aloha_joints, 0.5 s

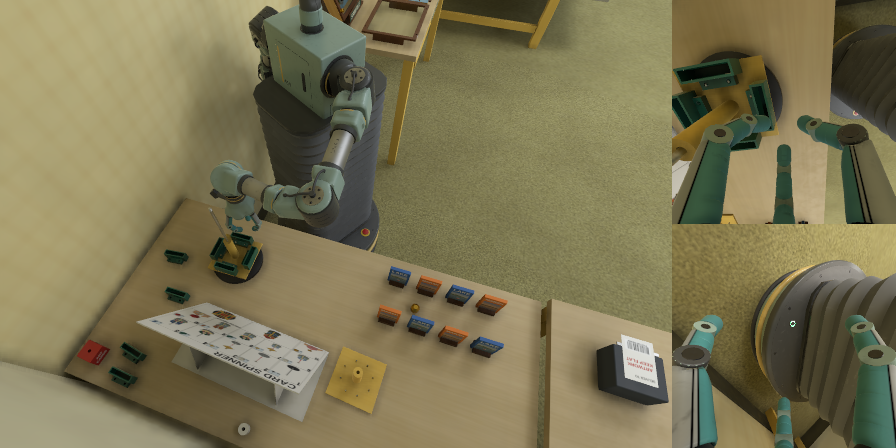R joints -20 37 -57 45 -55 32 37, -78 -314 407, -12 48 -87, 42 82 39, 142, tips 0 -82 147, 71 41 147, -71 41 147. L joints 78 37 -93 108 -135 101 -86, 460 158 849, 1 1 -100, -60 -80 -2, 36, tips 0 26 147, 23 -13 147, -23 -13 147. Torso joints 363. Base. Camera 633 820 1820, -34 -41 -85, -76 65 -1
[1.369, 0.639, -1.620, 1.893, -2.348, 1.770, -1.493, 0.26, 0.000, 0.026, 0.147, 0.023, -0.013, 0.147, -0.023, -0.013, 0.147, -0.353, 0.640, -0.989, 0.790, -0.959, 0.552, 0.646, 1.00, 0.000, -0.082, 0.147, 0.071, 0.041, 0.147, -0.071, 0.041, 0.147, 0.363, 0.000, 0.000, 0.000]

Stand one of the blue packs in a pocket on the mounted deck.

[1.224, 0.878, -1.438, 2.113, -2.460, 1.911, -0.756, 0.26, 0.000, 0.027, 0.147, 0.023, -0.013, 0.146, -0.022, -0.014, 0.146, -0.350, 0.637, -0.989, 0.783, -0.959, 0.556, 0.642, 1.00, 0.000, -0.082, 0.147, 0.071, 0.041, 0.147, -0.071, 0.041, 0.147, 0.363, 0.000, 0.000, 0.000]
